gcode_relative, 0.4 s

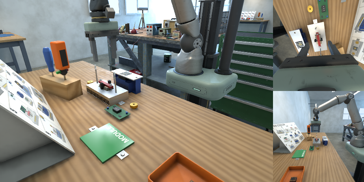R 534 -66 172, 1 5 -100, 99 -12 0, 66. Base. Camera 875 474 321, -61 -67 -42, -73 68 -2

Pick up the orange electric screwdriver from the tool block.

G91 G1 X12.8 Y-42.4 Z52.5 A8.6 B-1.4 C-19.0 S65.7
